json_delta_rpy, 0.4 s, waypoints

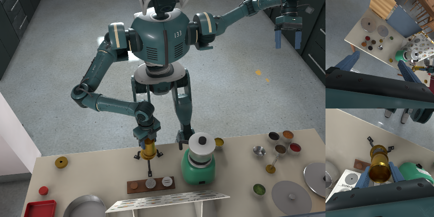R 477 -148 178, 0 1 -100, -49 87 1, 51. L 303 512 468, 63 -11 -77, 17 -95 27, 110. Base. Camera 1149 -191 1107, -68 11 -73, 19 98 -2

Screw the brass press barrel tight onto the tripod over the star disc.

{"right": {"position": {"x": -13.8, "y": -8.7, "z": -16.2}, "rotation": {"roll": 0.1, "pitch": 0.1, "yaw": 0.0}, "grip": 0.38}, "left": {"position": {"x": -0.7, "y": -0.5, "z": 0.5}}, "base": {"forward": 0.1, "left": 0.3, "turn_left": 0.0}}
